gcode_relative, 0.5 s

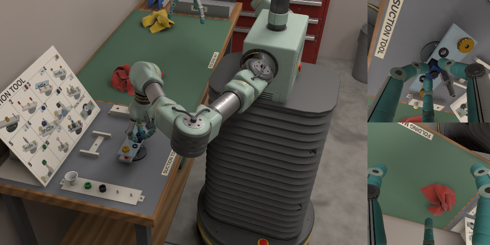R 410 -191 1059, 0 0 -100, 0 100 0, 142, tips 0 -82 147, 71 41 147, -71 41 147. L 356 398 888, 11 2 -99, 39 92 6, 23, tips 0 26 146, 6 -4 145, -21 -14 146. Base. Camera -157 1327 1784, 28 -73 -63, -93 -36 0

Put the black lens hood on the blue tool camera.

T2 G91 G1 X-4.7 Y23.6 Z38.9 A0.2 B0.8 C0.0 S39.4
T2 M100 (index) 12.4 -6.7 2.0
T2 M100 (middle) 0.0 0.9 1.0
